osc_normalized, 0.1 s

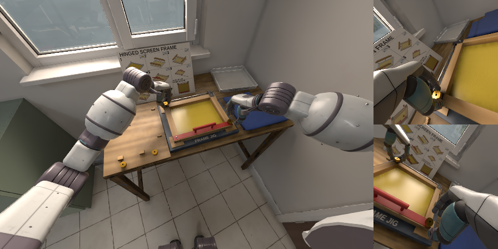R 584 -298 115, 1 1 -100, 99 13 1, 42, tips 22 27 153, 33 89 154, 9 90 155. L 764 39 79, 1 0 -100, -83 55 -1, 19, tips 25 -39 153, 34 -80 155, 8 -75 154. Base. Head -8 54. Camera 185 -10 641, 59 -8 -80, -13 -99 0

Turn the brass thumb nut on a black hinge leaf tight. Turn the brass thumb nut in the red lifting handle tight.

[-0.028, 0.125, 0.027, 0.000, -0.002, 0.102, 0.29, 0.000, 0.000, 0.000, 0.000, 0.000, 0.000, 0.000, 0.000, 0.000, 0.001, -0.003, 0.007, 0.000, 0.000, 0.000, 0.68, 0.000, 0.008, 0.003, 0.000, 0.000, 0.000, 0.002, -0.010, 0.002, 0.000, 0.000, 0.000, 0.000, 0.000]
